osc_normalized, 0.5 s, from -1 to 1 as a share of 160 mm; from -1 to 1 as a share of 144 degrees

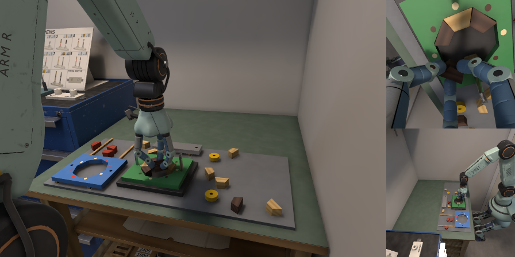R 366 1 80, 0 1 -100, 63 -77 -1, 19, tips 0 -16 146, 16 9 146, -17 9 146. Base. Camera -138 -256 417, 87 27 -41, 28 -96 -4

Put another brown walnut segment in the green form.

[0.020, -0.007, -0.053, -0.005, -0.002, 0.014, 0.94, 0.000, 0.000, 0.000, 0.000, 0.000, 0.000, 0.000, 0.000, 0.000, 0.000, 0.000, 0.000]
